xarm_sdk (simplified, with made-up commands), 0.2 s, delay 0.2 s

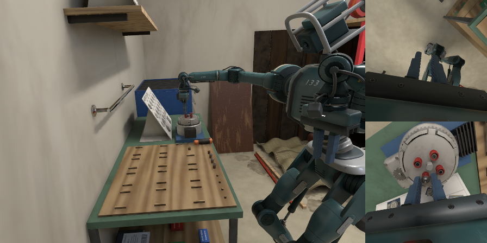R 487 -567 151, -1 1 -100, 32 95 1, 22. L 298 361 266, -1 0 -100, 30 -95 -1, 21. Base. Camera 703 823 536, -13 -94 -30, -99 16 -5
right.set_servo_cartesian([486.6, -567.3, 150.7, 179.7, -0.5, 161.4])
right.set_gripper_position(168)
left.set_servo_cartesian([297.7, 361.4, 266.3, -179.7, 0.4, 17.5])
left.set_gripper_position(162)
base.move(0.0, 0.0, 0.0)

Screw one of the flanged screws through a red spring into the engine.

right.set_servo_cartesian([486.6, -567.8, 151.1, 179.6, 0.1, 217.6])
left.set_servo_cartesian([297.6, 361.5, 266.4, -179.7, 0.4, 17.5])
base.move(0.1, -0.1, 0.0)
